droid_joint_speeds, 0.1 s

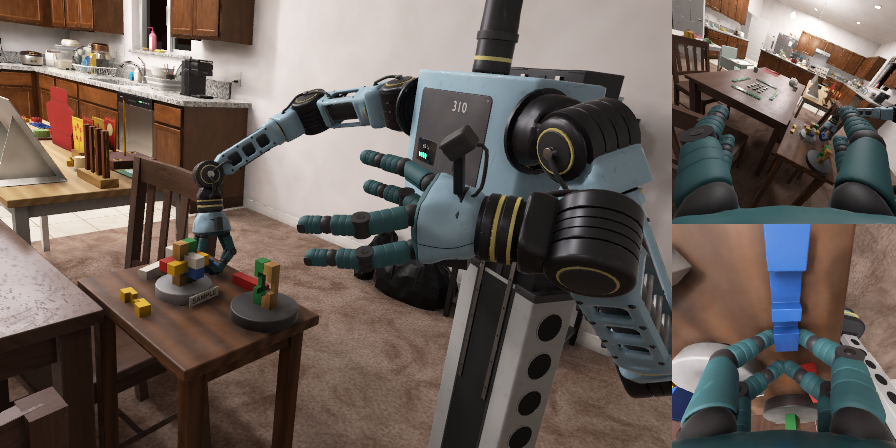R joints 68 69 -100 79 -74 60 -12, 428 -399 773, -7 27 -96, -97 -24 0, 17, tips 18 -14 131, 19 19 131, -19 5 127, -19 -5 127. L joints -17 26 42 133 -72 69 -114, 406 267 1125, 65 -76 -7, -69 -63 36, 112, tips 19 66 131, 19 -66 131, -19 -66 131, -19 66 131. Torso joints 711. Base. Camera 602 697 1251, -38 -88 -30, -92 36 11

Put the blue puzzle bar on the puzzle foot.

[0.04, 0.05, 0.01, 0.06, -0.02, 0.04, 0.03, 0.98, 0.000, -0.008, 0.015, 0.000, 0.009, 0.010, 0.000, 0.000, 0.000, 0.000, 0.000, 0.000, 0.00, 0.00, 0.00, 0.00, 0.00, 0.00, 0.00, 0.00, 0.000, 0.000, 0.000, 0.000, 0.000, 0.000, 0.000, 0.000, 0.000, 0.000, 0.000, 0.000, 0.000, 0.000, 0.000, 0.00]
